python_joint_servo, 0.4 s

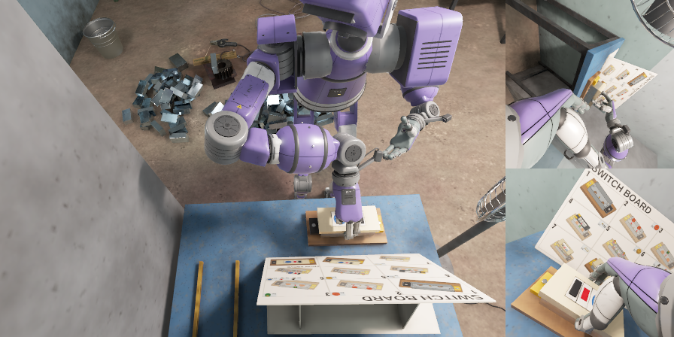R joints 127 28 -108 126 50 -81 106, 456 -17 923, 0 1 -100, 100 0 0, 64, tips 15 7 125, 24 86 125, 6 86 125, -10 43 56. L joints -37 14 17 130 -38 58 -143, 213 158 952, 34 -63 70, -69 34 64, 96, tips 15 12 123, 21 -106 124, 4 -106 125, -13 -107 122. Torso joints 403. Base. Camera 758 -184 1732, -51 -10 -86, -1 99 -12
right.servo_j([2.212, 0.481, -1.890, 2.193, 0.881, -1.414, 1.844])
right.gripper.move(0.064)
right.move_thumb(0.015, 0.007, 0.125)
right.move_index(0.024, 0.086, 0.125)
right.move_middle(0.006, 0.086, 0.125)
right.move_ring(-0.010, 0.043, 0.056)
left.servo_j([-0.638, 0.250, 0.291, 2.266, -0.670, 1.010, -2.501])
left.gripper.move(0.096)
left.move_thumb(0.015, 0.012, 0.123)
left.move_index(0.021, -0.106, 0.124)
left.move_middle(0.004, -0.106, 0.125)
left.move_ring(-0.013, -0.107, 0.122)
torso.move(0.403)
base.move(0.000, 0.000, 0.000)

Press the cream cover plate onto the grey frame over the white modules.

right.servo_j([2.178, 0.475, -1.912, 2.176, 0.843, -1.401, 1.850])
right.gripper.move(0.049)
right.move_thumb(0.019, 0.053, 0.112)
right.move_index(0.022, 0.062, 0.123)
right.move_middle(0.005, 0.063, 0.120)
left.servo_j([-0.634, 0.252, 0.290, 2.267, -0.671, 1.004, -2.496])
